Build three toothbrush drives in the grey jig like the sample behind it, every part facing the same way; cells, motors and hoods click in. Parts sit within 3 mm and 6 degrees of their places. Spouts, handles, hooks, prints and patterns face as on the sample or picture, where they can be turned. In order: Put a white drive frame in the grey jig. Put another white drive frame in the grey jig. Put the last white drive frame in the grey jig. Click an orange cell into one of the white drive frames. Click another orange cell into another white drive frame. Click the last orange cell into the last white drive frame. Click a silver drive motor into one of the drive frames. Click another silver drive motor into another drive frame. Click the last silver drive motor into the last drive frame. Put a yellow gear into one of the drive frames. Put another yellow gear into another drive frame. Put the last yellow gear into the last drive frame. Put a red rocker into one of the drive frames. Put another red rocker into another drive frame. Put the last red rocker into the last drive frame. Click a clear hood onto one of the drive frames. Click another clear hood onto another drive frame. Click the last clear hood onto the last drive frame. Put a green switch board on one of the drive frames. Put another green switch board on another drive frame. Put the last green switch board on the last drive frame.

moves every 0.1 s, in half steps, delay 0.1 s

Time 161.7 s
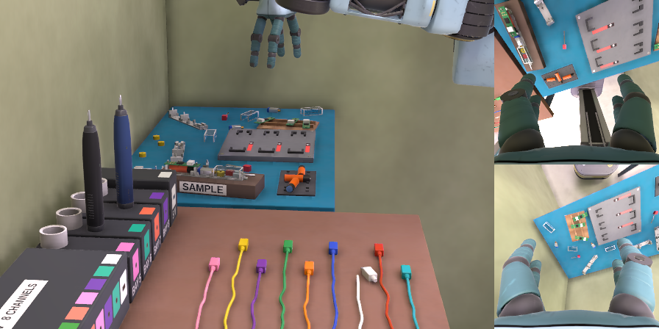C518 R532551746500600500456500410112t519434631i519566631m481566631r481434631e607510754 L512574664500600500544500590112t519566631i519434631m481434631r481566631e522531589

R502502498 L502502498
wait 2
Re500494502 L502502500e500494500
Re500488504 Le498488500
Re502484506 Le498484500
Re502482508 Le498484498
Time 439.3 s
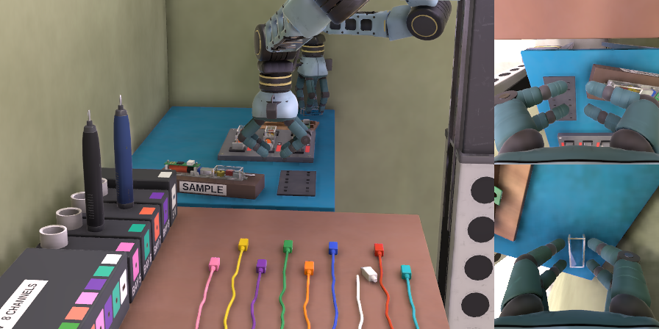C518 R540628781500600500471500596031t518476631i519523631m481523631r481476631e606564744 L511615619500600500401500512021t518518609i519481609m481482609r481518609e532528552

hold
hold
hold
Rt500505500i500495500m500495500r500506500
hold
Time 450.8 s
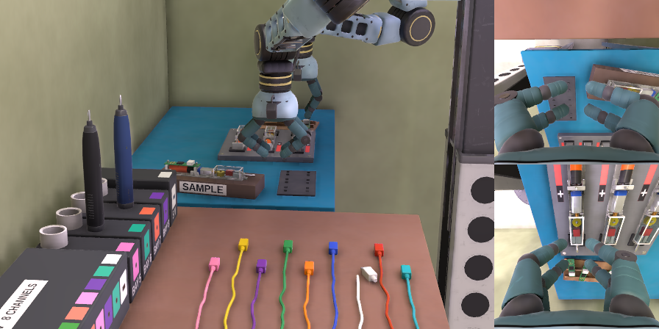C518 R528614716502599513401500510030t518476633i519523632m481522632r481477632e594569743 L511615619500600500401500512021t518518609i519481609m481482609r481518609e532528552

Rt500470496i500534496m500534496r500466496
Rt500482496r500478496
Ri500510497m500511497
hold
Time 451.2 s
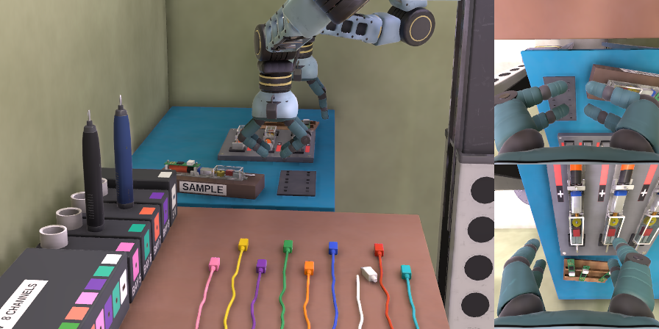C518 R528614716502599513401500510108t518437632i519562632m481561632r481439632e594569743 L511615619500600500401500512021t518518609i519481609m481482609r481518609e532528552

hold
R502502506t501512500i500488500m500488500r500511500
R505502516m500488500
R512502540498498502500t500510499i500489499m500489499r500510499
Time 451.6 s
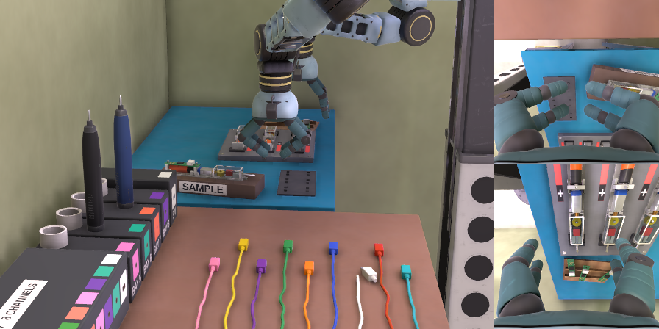C518 R528614717502599513401500510097t519444632i519557632m481557632r481442632e595568744 L511615619500600500401500512021t518518609i519481609m481482609r481518609e532528552

R517504565496498502500t500510499i500490499m500490499r500510499
R524510593494498502500t500511497i500489497m500489497r500510499
R527516609492498500500t500512491i500487491m500488491r500511495
R524524605494498500500t500517483i500484485m500484485r500513488
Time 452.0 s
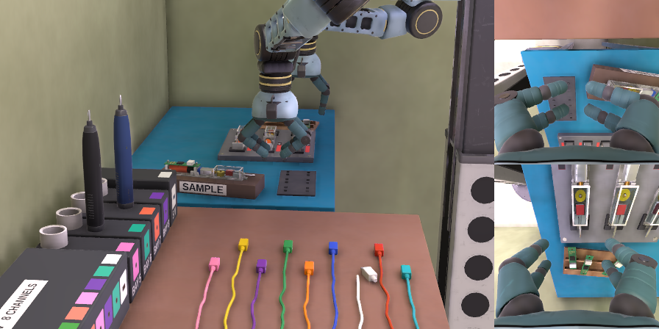C518 R530615729501599511400500509074t519455629i519546630m481546630r481452631e600564749 L511615619500600500401500512021t518518609i519481609m481482609r481518609e532528552

R522530589496498500500t500515484i500484484m500484484r500517483
R514536559t500511488i500488487m500487487r500514485
R509536532498500500500t500509494i500491491m500491491r500510489
R505530514t500509497i500492495m500492495r500508493
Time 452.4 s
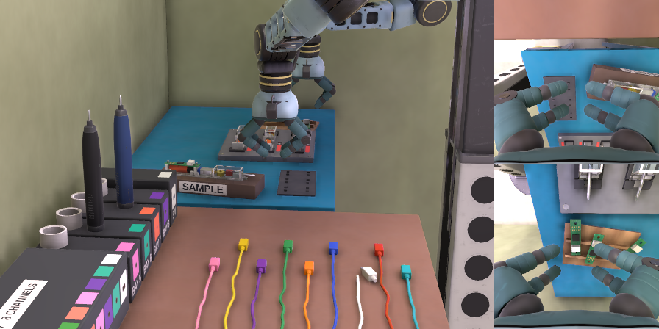C518 R534620743501600507400500508038t519473611i519528613m481528613r481471614e607558757 L511615619500600500401500512021t518518609i519481609m481482609r481518609e532528552

R502522504t500503498i500492497m500493497r500508496
Rt500503499i500497499m500498499r500505498
Ri500497500m500497500r500503499
Ri500498499m500498499r500502499
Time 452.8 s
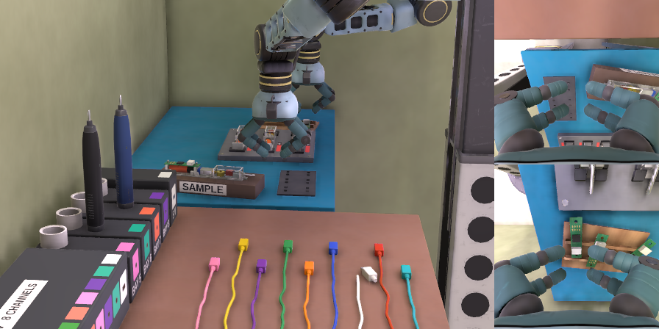C518 R534624744501600507400500508025t518479609i519521609m481522609r481478609e607557757 L511615619500600500401500512021t518518609i519481609m481482609r481518609e532528552

Rt500503499i500495498m500495498r500505498
Rt500501500i500498499m500498499r500502499
Ri500500501m500500501r500501500
Rt500499501m500501501
R502504500i500501501
R502512500502500500500
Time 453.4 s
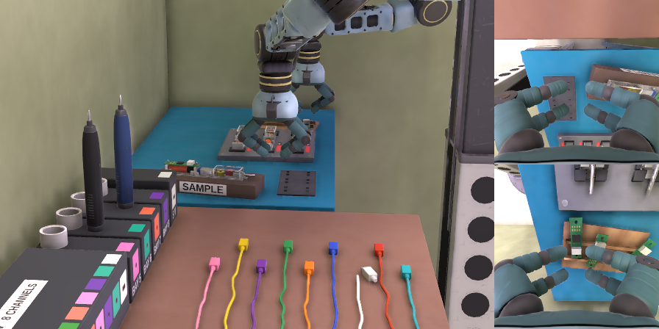C518 R534624744500600507400500508021t518481609i519519609m481519609r481481608e607557757 L511615619500600500401500512021t518518609i519481609m481482609r481518609e532528552

R502520500504498500500
R502530500506498500500
R502538500506500500500
R502534500504500500500
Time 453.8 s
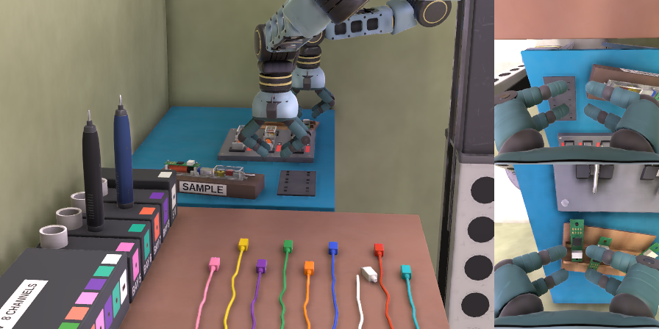C518 R534627744501600509400500508021t518481609i519519609m481519609r481481609e607558756 L511615619500600500401500512021t518518609i519481609m481482609r481518609e532528552

R502526500
hold
hold
hold
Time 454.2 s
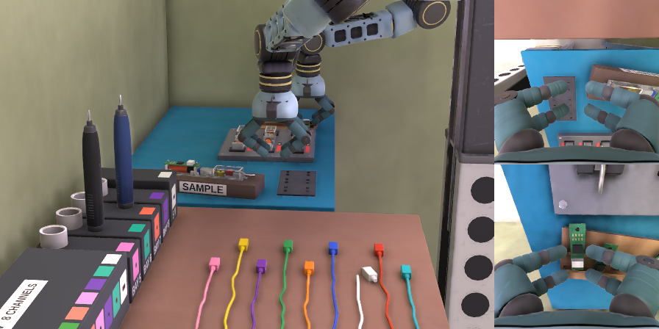C518 R534631744501599511400500508022t518481609i519519609m481519609r481481609e606559755 L511615619500600500401500512021t518518609i519481609m481482609r481518609e532528552

hold
Rt500505500i500495500m500495500r500504501
hold
Rt500505500i500495500m500495500r500505500
Rt500505500i500495500m500495500r500505500
Rt500505500i500495500m500495500r500505500
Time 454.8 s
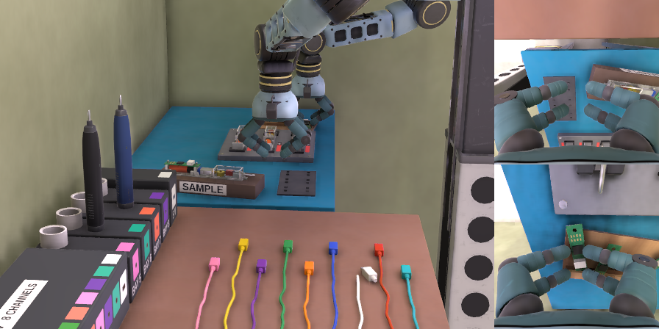C518 R534631744501599511400500508011t518486609i519514609m481514609r481485609e606559755 L511615619500600500401500512021t518518609i519481609m481482609r481518609e532528552

Rt500501500i500497500m500495500r500505500
R500504500i500500499m500495500r500505500
Rm500495500r500505500
Rt500500499m500495500r500505500
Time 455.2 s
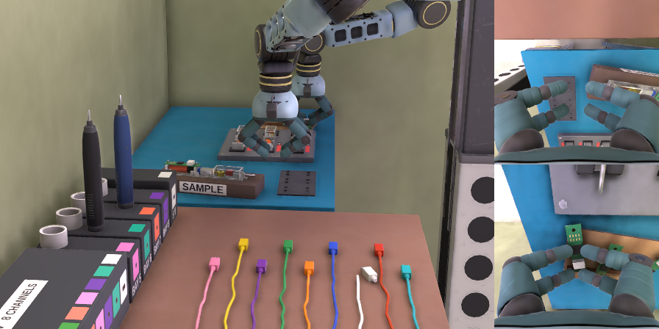C518 R534631744501599511400500508009t518488610i519513610m481508609r481491609e606559755 L511615619500600500401500512021t518518609i519481609m481482609r481518609e532528552

Rt500502499i500497499m500500499r500501499
Rt500503498i500495497m500498497r500502497
Rt500505497i500492496m500496496r500505495
Ri500492495
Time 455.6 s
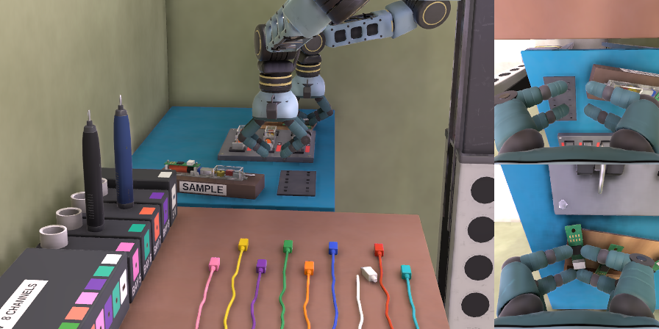C518 R534631744501599511400500508008t518488609i519513609m481506608r481493609e606559755 L511615619500600500401500512021t518518609i519481609m481482609r481518609e532528552

hold
hold
R500492494
R499480484
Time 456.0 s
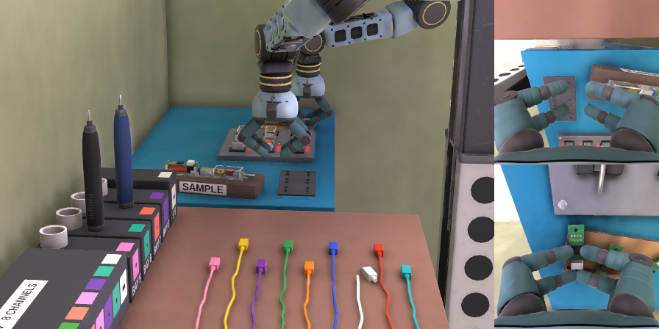C518 R534631744501599511400500508007t518489609i519512609m481506607r481494608e606559755 L511615619500600500401500512021t518518609i519481609m481482609r481518609e532528552

R494456456500502500500
R489440424500504500500
R481444387500506500500
R478460361500506500500
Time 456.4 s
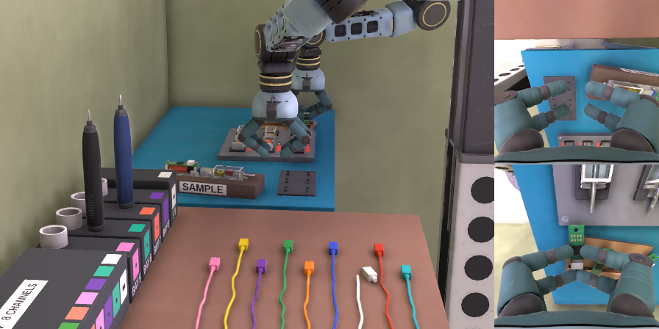C518 R533625738501599511400500509007t518489609i519512609m481506607r481494608e605560753 L511615619500600500401500512021t518518609i519481609m481482609r481518609e532528552

R474482347500506500500
R473498343498506500500
R476510353498506500500
R481516371498506500500
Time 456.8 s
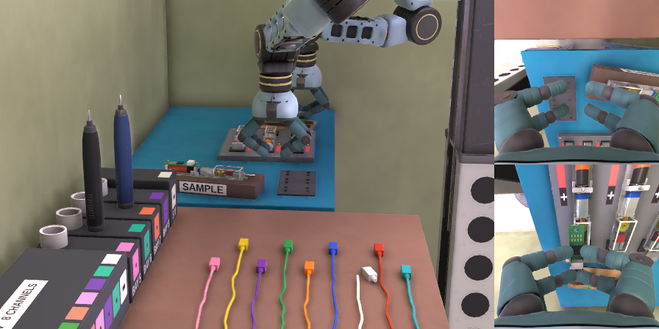C518 R529620712501599511401500512007t518489609i519512609m481506607r481494608e597569740 L511615619500600500401500512021t518518609i519481609m481482609r481518609e532528552

R486518406
R492518440
R497516472
R500512490
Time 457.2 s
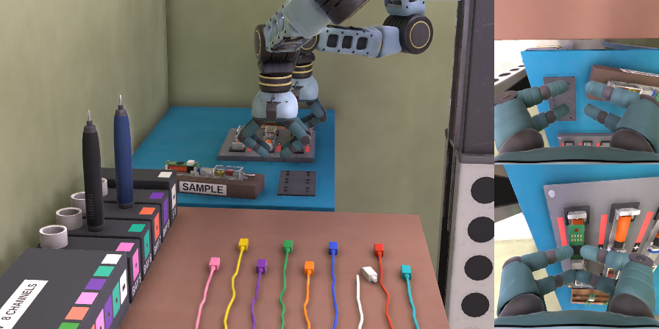C518 R526622694502599511401500515007t518489609i519512609m481506607r481494608e590572728 L511615618500600500401500512021t518518609i519481609m481482609r481518609e532528552

hold
R502506500
hold
hold
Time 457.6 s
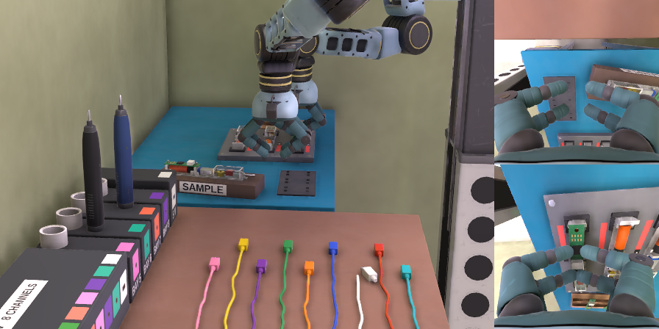C518 R526624692502599511401500515007t518489609i519512609m481506607r481494608e590572727 L511615619500600500401500512021t518518609i519481609m481482609r481518609e532528552

hold
R500502502498500500500
R498504502490496502500
R496506502484490503500
